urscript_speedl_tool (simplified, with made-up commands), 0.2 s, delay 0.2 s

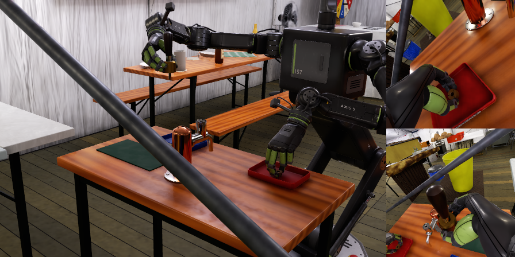R -76 226 1314, 57 64 -51, -67 0 -74, 34, tips 15 22 124, 24 71 125, 6 71 126, -10 43 56, -22 42 51. L 249 493 1116, 0 100 0, 72 0 69, 18, tips 15 -29 124, 24 -62 125, 7 -63 125, -10 -43 56, -22 -42 51. Camera 1315, 0 31 95, 100 -1 0

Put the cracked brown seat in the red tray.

right: speedl(in_tool([0.000, 0.000, 0.000, 0.00, 0.00, 0.00]), a=5)
right: rq_move(205)
right: set_thumb([0.000, 0.000, 0.000])
right: set_index([0.000, 0.000, 0.000])
right: set_middle([0.000, 0.000, 0.000])
right: set_ring([0.000, 0.000, 0.000])
right: set_little([0.000, 0.000, 0.000])
left: speedl(in_tool([0.000, 0.000, 0.000, 0.00, 0.00, 0.00]), a=5)
left: rq_move(185)
left: set_thumb([0.005, 0.025, 0.001])
left: set_index([0.001, -0.026, 0.000])
left: set_middle([0.000, -0.031, 0.000])
left: set_ring([0.000, 0.000, 0.000])
left: set_little([0.000, 0.000, 0.000])
